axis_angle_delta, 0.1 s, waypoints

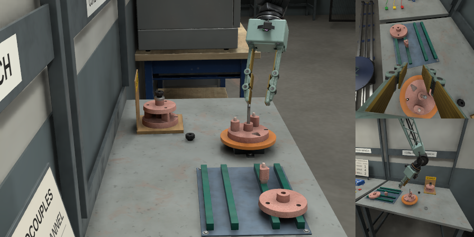R 697 -367 203, 19 54 -82, 94 -35 -1, 47. Base. Camera 943 1118 683, 0 -94 -35, -100 0 -2

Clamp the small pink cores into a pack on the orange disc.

position: 0.1 3.1 -0.3; rotation: 0.67 0.34 -0.65 0.8; gripper: 8.4
base: 0.0 0.0 0.0
